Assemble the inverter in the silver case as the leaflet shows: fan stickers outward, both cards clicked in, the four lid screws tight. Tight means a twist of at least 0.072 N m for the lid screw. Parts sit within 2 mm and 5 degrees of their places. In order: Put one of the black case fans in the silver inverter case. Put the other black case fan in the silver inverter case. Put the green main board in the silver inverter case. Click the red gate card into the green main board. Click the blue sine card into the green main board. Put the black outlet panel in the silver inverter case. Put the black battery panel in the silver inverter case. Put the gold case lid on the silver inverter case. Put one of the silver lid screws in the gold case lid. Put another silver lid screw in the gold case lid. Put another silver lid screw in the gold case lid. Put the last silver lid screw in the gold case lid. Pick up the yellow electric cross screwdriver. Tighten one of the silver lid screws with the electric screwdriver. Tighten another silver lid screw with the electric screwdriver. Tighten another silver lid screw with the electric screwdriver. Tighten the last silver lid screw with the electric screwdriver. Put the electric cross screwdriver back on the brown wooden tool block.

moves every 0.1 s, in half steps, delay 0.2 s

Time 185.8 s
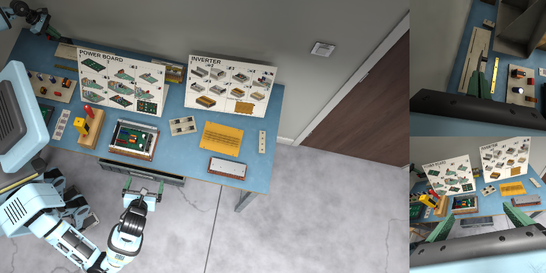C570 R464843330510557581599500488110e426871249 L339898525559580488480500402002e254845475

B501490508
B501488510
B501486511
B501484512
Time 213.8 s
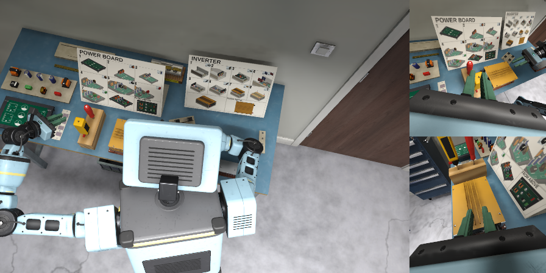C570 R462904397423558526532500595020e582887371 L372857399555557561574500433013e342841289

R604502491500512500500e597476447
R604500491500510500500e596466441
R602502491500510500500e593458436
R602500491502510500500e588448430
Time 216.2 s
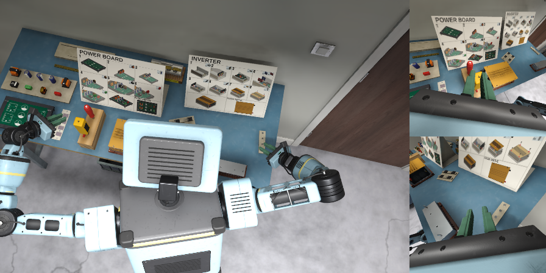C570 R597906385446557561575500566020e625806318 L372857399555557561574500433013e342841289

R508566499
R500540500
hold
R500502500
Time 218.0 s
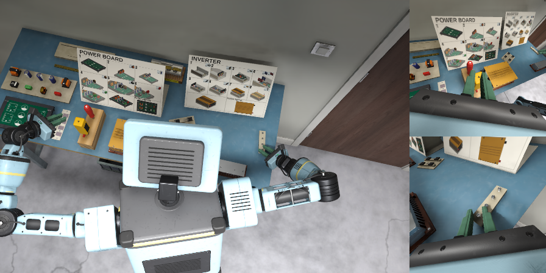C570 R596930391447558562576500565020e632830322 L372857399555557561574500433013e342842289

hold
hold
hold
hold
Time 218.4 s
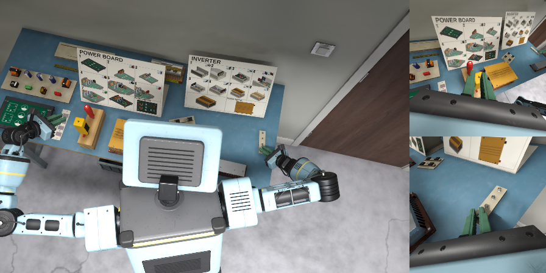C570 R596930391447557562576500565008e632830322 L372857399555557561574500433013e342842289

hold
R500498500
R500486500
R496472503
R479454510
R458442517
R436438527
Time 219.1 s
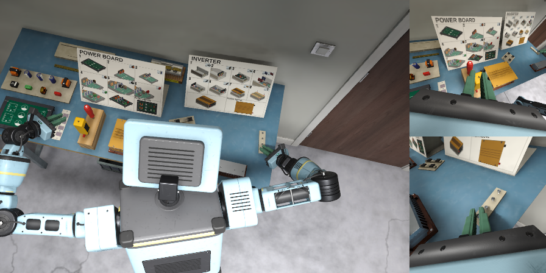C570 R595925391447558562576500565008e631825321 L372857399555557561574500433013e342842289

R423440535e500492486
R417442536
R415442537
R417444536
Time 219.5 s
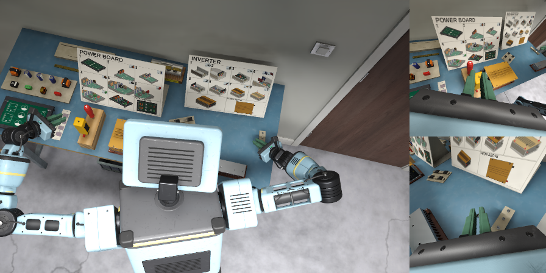C570 R578911399447558562576500565008e630822318 L372857399555557561574500433013e342842289

R419444536
R421444536
R419442538
R417444538502502500500
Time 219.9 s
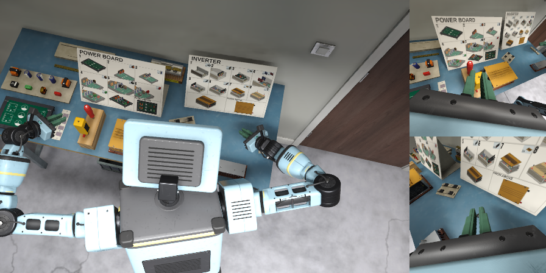C570 R562900406446558562576500565008e632833319 L372857399555557561574500433013e342842289

R415446537502500500500
R410454529500492500500
R402464521500484502500
R398478511500474502500e455572583
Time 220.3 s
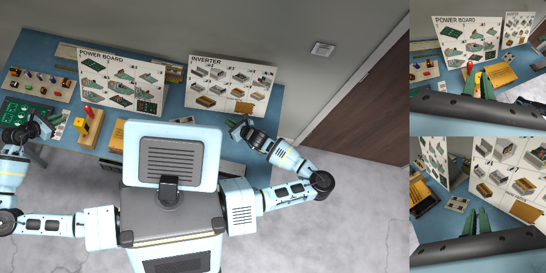C570 R543888413446557562575500566008e630851332 L372857399555557561574500433013e342842289

R395492502500466500500e451560579
R398498497500464500500
R400500495500464500500
R400500495500464500500
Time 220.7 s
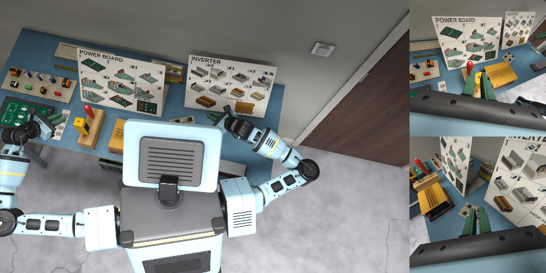C570 R518884415432557546556500583008e619865349 L372857399555557561574500433013e342841289

R400500495500462500500
R401500492500462500500
R401500492500464500500
R399504489500466500500
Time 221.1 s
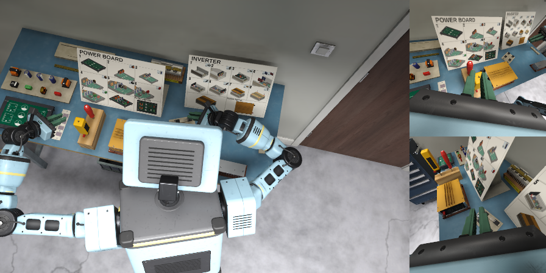C570 R498884414423557528534500594008e604873364 L372857399555557561574500433013e342841289

R394512483500470500500e416512553
R397522477500480502500
R404530470500490502500
R407538465
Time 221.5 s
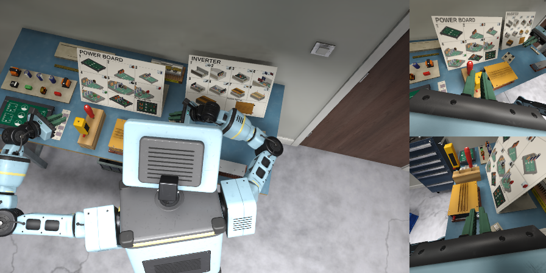C570 R476886411419557509511500599008e585877375 L372857399555557561574500433013e342841289

R409540463500500500500
R410542460
R409542463
R409542463
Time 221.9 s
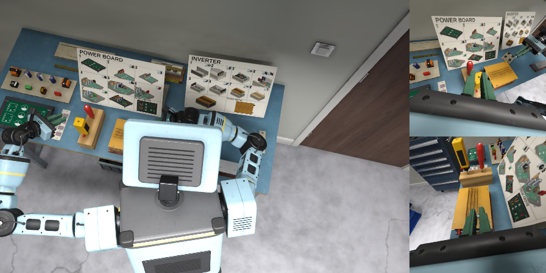C570 R455894402418557506507500600008e569883378 L372857399555557561574500433013e342841289

R410542460
R410540462
R412540462
R428534470
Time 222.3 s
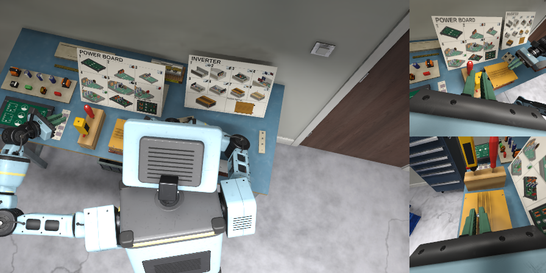C570 R435904394418557506507500600008e551889377 L372857399555557561574500433013e342841289

R446524479500502500500
R469514487
hold
hold
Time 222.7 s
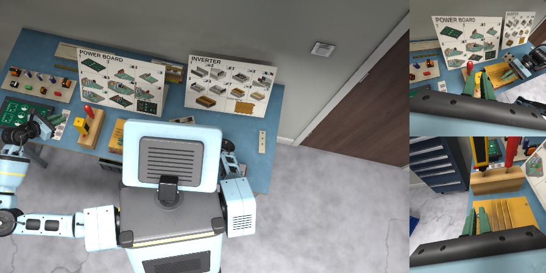C570 R420910387418557507508500600008e540893374 L372857399555557561574500433013e342841289

hold
hold
R500500500
hold
hold
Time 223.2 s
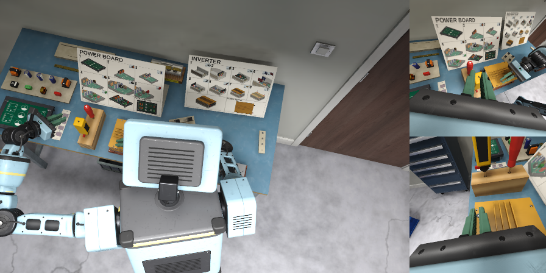C570 R420910387418557507508500600008e540893374 L372857399555557561574500433013e342841289

R479504497
R458508493
R463510494
R481510497
R496508499
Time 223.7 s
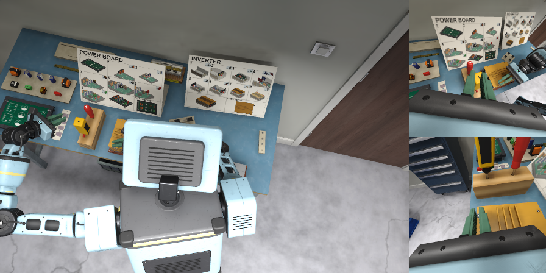C570 R414912386418557506508500600008e534893372 L372857399555557561574500433013e342841289

hold
hold
hold
R498500500
R498502500
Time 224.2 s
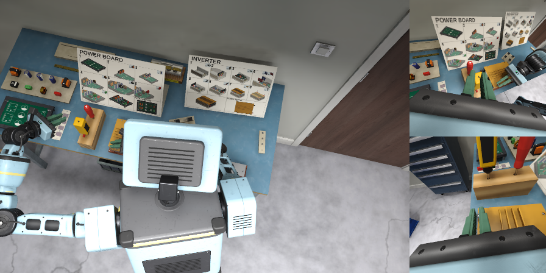C570 R413913386418557507508500600008e533893372 L372857399555557561574500433013e342841289

R500506498
R500512498
R500510500
hold
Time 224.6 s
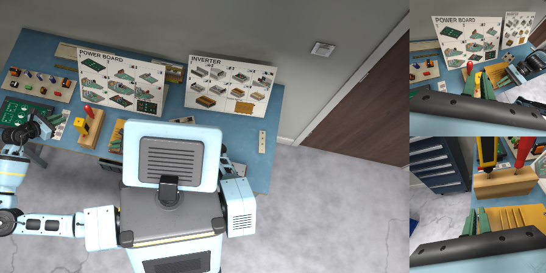C570 R413913386418557507508499600008e533893372 L372857399555557561574500433013e342841289

hold
R500506500
R500500500
R500494500
R500490500
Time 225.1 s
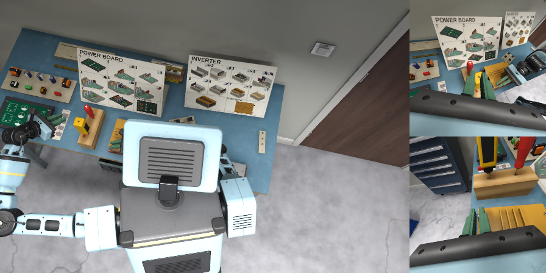C570 R413913386418557507508500600008e533893372 L372857399555557561574500433013e342841289

R500490500
R500496500
hold
hold
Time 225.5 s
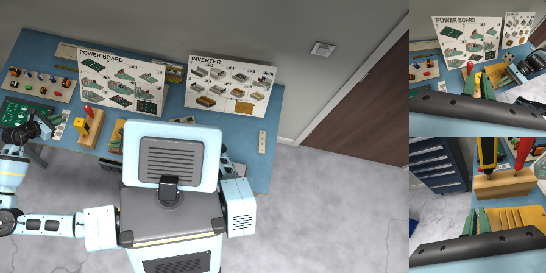C570 R413912386418557507508500600008e533893372 L372857399555557561574500433013e342841289

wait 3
R500504502
R501508504
R501508504
hold
hold
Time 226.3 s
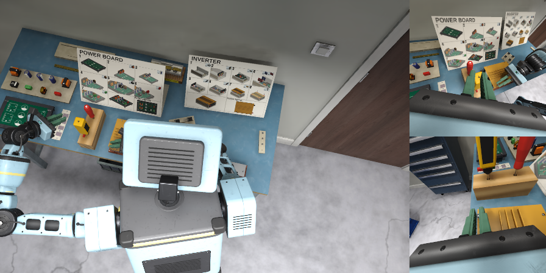C570 R413913387418557507508500600008e533893372 L372857399555557561574500433013e342841289

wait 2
R500502500
R500508500
R500512500
R500510500
hold
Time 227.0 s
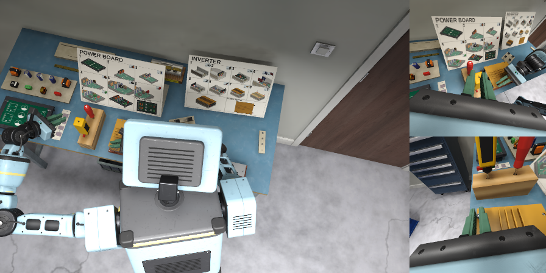C570 R413914387418557507508499600008e533893372 L372857399555557561574500433013e342841289

hold
R500502500
R500496500
R500490500
R500486498
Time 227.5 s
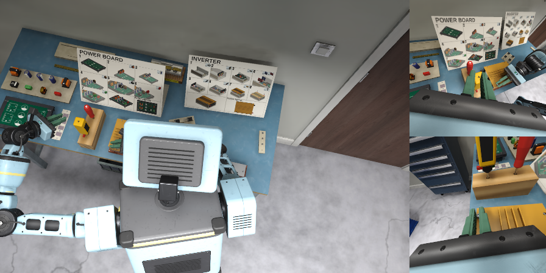C570 R413914387418557507508500600008e533893372 L372857399555557561574500433013e342841289

hold
R500496500
hold
hold
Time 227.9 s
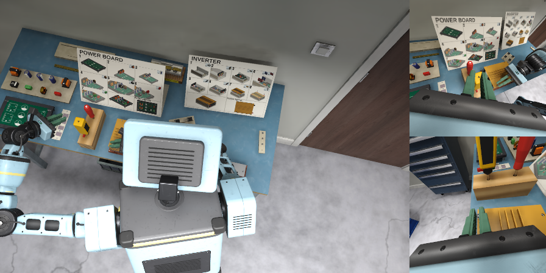C570 R413912386418557507508500600008e533893372 L372857399555557561574500433013e342841289

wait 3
R500504500
R500506498
R502506498
hold
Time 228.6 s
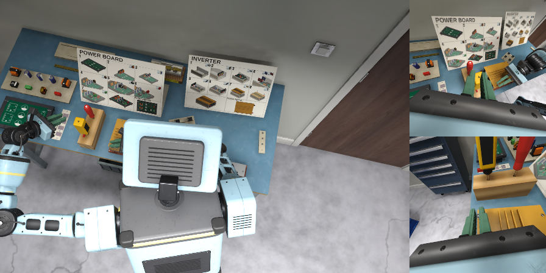C570 R413912386418557507508500600008e533893372 L372857399555557561574500433013e342841289

R500500500
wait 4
R500502500
R500508500
R500512500e502498502
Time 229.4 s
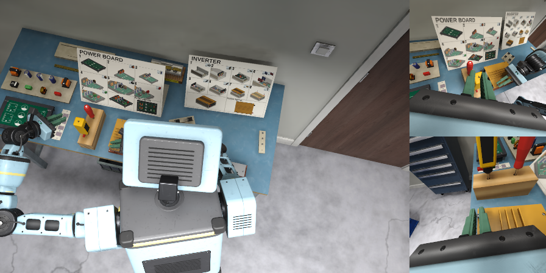C570 R413913386418557507508500600008e533893372 L372857399555557561574500433013e342841289

R500510500
hold
hold
R502500500
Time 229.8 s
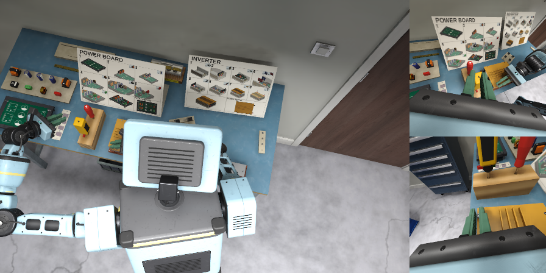C570 R413914386418557507508499600008e534893372 L372857399555557561574500433013e342841289

R502494500
R500488500
R500486500
R500492500
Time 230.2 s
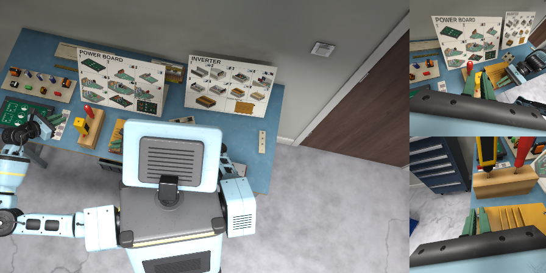C570 R413913386418557507508500600008e534892372 L372857399555557561574500433013e342841289

hold
hold
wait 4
R499504504
R497506507
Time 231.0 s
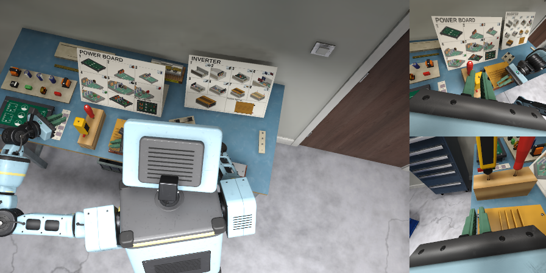C570 R413912386418557507508500600008e533892373 L372857399555557561574500433013e342841289

R499504504
hold
hold
R500504500
R500506500
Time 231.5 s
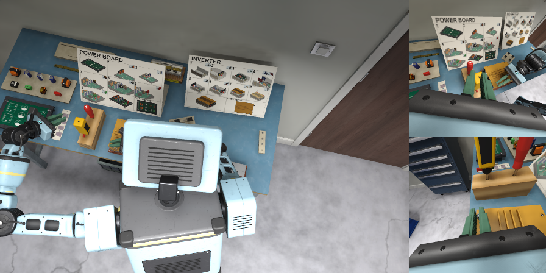C570 R413913387418557507508500600008e533892373 L372857399555557561574500433013e342841289

R500510500
R502514500
hold
hold
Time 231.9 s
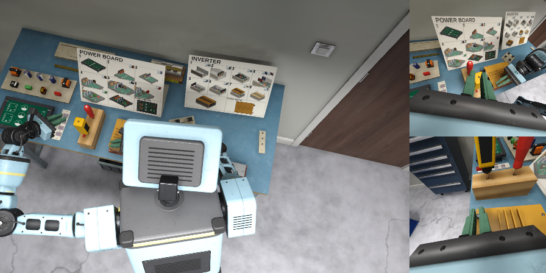C570 R413913387417556507508499600008e533893372 L372857399555557561574500433013e342841289

hold
hold
R500510502
R500504502
R500498502
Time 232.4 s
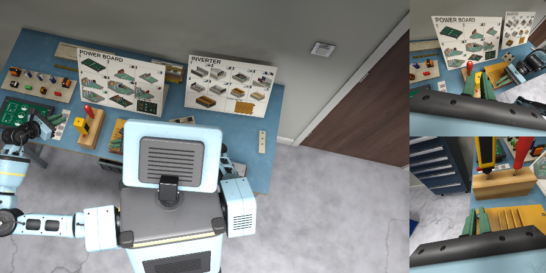C570 R413913387417556507508499600008e534893372 L372857399555557561574500433013e342841289

R500494502
R500492500
hold
hold
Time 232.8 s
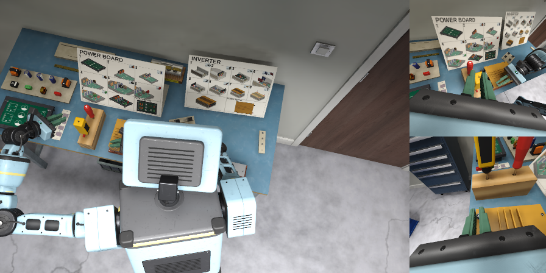C570 R413912387418557507508500600008e533892373 L372857399555557561574500433013e342841289

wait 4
R499502496
R499504494
hold
hold
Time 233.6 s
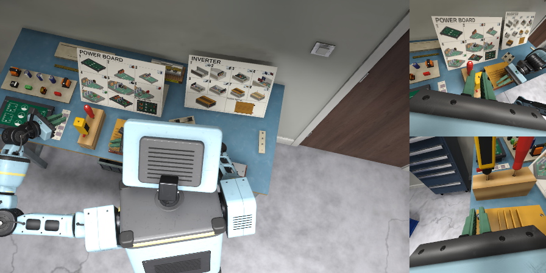C570 R413912387418557507508500600008e533892372 L372857399555557561574500433013e342841289

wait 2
R500502500
R500508498
R500514498
R500510500
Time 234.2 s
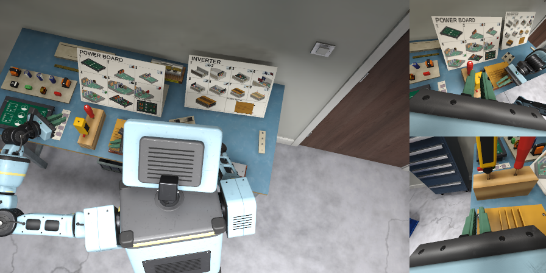C570 R413914386418557507508500600008e533893372 L372857399555557561574500433013e342841289

hold
hold
R500500500
R500494500
R500488500
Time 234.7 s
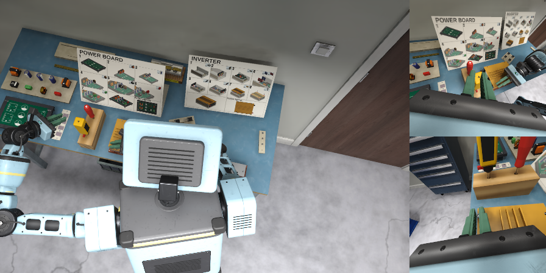C570 R413914386418557507508500600008e533893372 L372857399555557561574500433013e342841289

R500486500
R500492500
hold
hold
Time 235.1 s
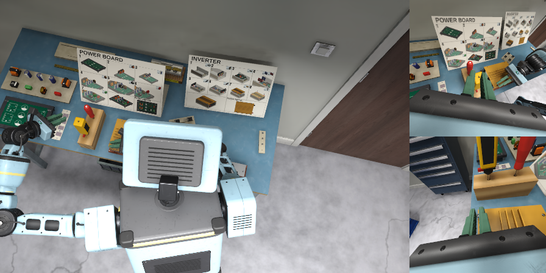C570 R413912386418557507508500600008e533892372 L372857399555557561574500433013e342841289

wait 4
R504474499
R514450498 L506500497498502500487
R541454491 L530502485495510507500
R569472486 L556504472490518514500
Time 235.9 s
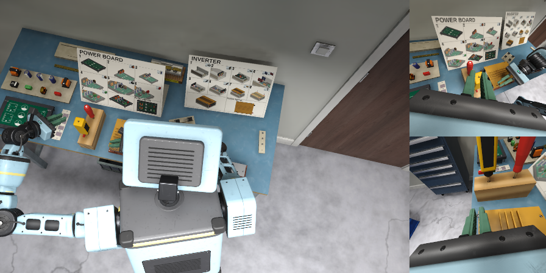C570 R414906386418557507508500600008e534890374 L373857398555558561574500433011e342841290

R582482484 L575504463487522518500
R584486482 L578504460487526520500
R580488480 L578504458485526519500e501488528
R574490483 L576506459485526519500e502482534
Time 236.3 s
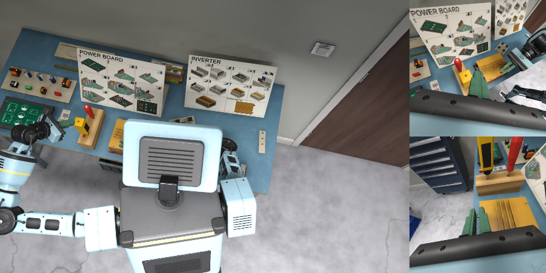C570 R430901382418557507508500600008e549892375 L387858391555569547562503422000e342840293

R558492486 L575506461487526520500
R543496491e542494499 L571512466487526520500
R524496496 L559524478487528520500
L541542493490528522500
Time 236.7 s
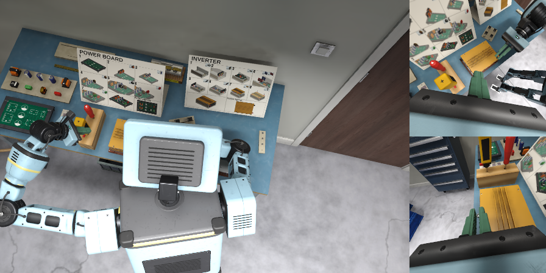C570 R443899379418557507508500600008e562892374 L404859383551581529546502411000e343837301

L522558512494526523500
R498500500 L513570526496526523500
L506574534498524523500
L502578536498526525500
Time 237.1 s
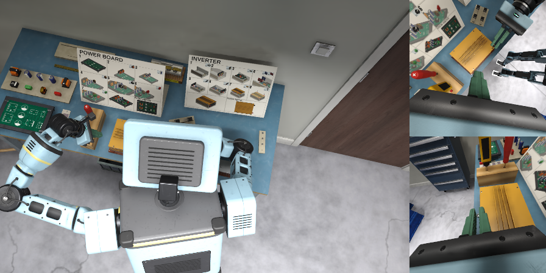C570 R444899379418557506508500600008e563891374 L410871385541590514526503404000e346837314

L500580536498526525500e524508559
L500578536500524524500e528508558
L500576538500524524500e530510556
L500576538498526525500e534512559
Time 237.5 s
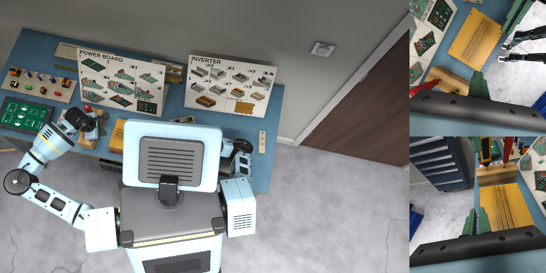C570 R444899379418557506508500600008e563892374 L410889393525597506506504400000e352839327

L500578538498526525500e536516557
L500576536500524524500
L501562532499520520500
L500550524499516516500
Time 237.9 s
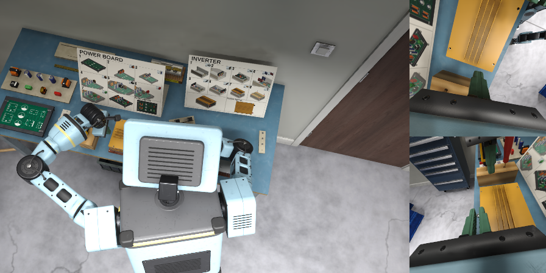C570 R444899379418557506508500600008e563892374 L411905402507600501486502401000e360842340

L500526514501510508500
hold
hold
hold
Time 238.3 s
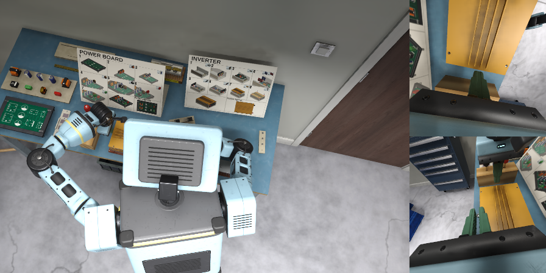C570 R444899379418557506508500600008e563892374 L411912405500600500478500402000e364845344

hold
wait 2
L501508504
L503516506
L503520506
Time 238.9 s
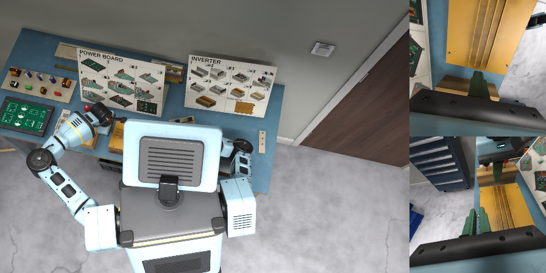C570 R444899379418557506508500600008e563892374 L411913405500600500478500402000e364845345

L505518503
L504512499
L504504499
L504500499
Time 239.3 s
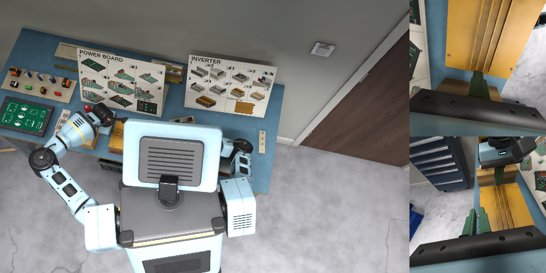C570 R444899379418557506508500600008e563892374 L412917406500600500478500402000e365847346

L506500499
hold
hold
hold
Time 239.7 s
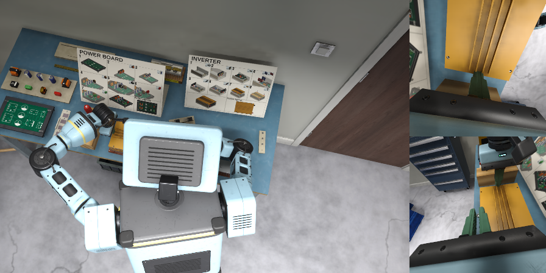C570 R444899379418557506508500600008e563892374 L413917406500600500478500402000e365847346

hold
hold
hold
L502500500
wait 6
L502500500
hold
hold
hold
hold
hold
L498492500
L494482501
L494462501
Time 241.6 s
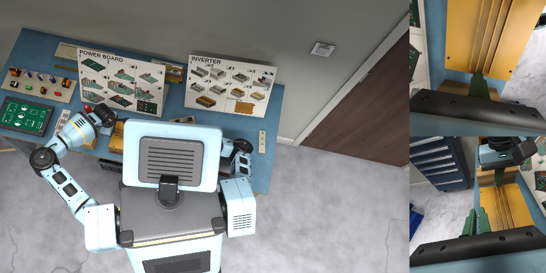C570 R444899379418557506508500600008e563892374 L413916406500600500478500402000e365847346

L496442499498500498500
L495420495496500490500
L494408491495500481500e480466475
L492408487493500473500e477470469
